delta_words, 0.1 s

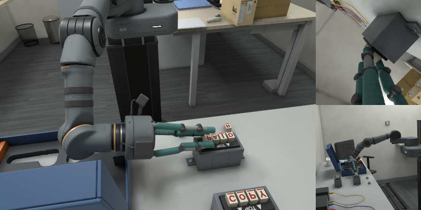R 101 395 380, 98 16 14, -17 98 6, 26. Camera 490, -3 61 79, 100 5 0

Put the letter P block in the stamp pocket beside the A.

R down 2 away 2 tipnear 4 tipright 1 close 5
